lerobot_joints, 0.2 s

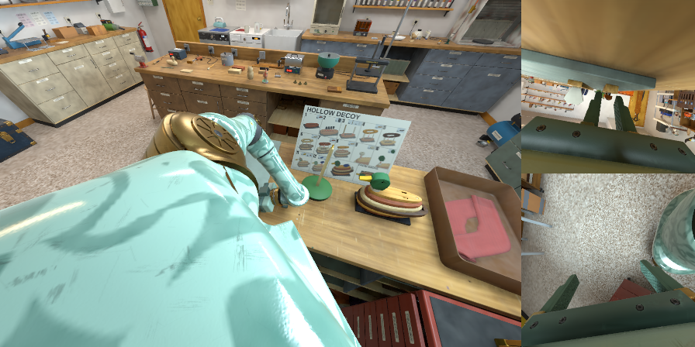R joints -39 0 8 105 19 -101 36, 16 -340 735, -37 -26 -89, 9 94 -31, 110. L joints 50 57 -105 92 121 -135 62, 153 466 880, -72 54 -43, -60 -80 1, 23. Torso joints 447. Base. Head 69 48. Camera 61 73 1482, 24 62 -75, 93 -36 0
{"right_j1.pos": -38.8, "right_j2.pos": -0.1, "right_j3.pos": 8.2, "right_j4.pos": 104.5, "right_j5.pos": 18.7, "right_j6.pos": -100.8, "right_j7.pos": 36.5, "right_grip.pos": 100, "left_j1.pos": 49.8, "left_j2.pos": 57.3, "left_j3.pos": -104.6, "left_j4.pos": 92.0, "left_j5.pos": 120.9, "left_j6.pos": -134.7, "left_j7.pos": 61.6, "left_grip.pos": 21, "t1.pos": 447.0, "forward.pos": 0.0, "left.pos": 0.0, "turn_left.pos": 0.0, "pan.pos": 69.2, "tilt.pos": 48.4}

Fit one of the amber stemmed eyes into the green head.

{"right_j1.pos": -38.8, "right_j2.pos": -0.1, "right_j3.pos": 8.2, "right_j4.pos": 104.5, "right_j5.pos": 18.7, "right_j6.pos": -100.8, "right_j7.pos": 36.5, "right_grip.pos": 100, "left_j1.pos": 49.7, "left_j2.pos": 57.3, "left_j3.pos": -104.6, "left_j4.pos": 91.9, "left_j5.pos": 120.8, "left_j6.pos": -134.6, "left_j7.pos": 61.5, "left_grip.pos": 0, "t1.pos": 447.0, "forward.pos": 0.0, "left.pos": 0.0, "turn_left.pos": 0.0, "pan.pos": 69.1, "tilt.pos": 48.4}
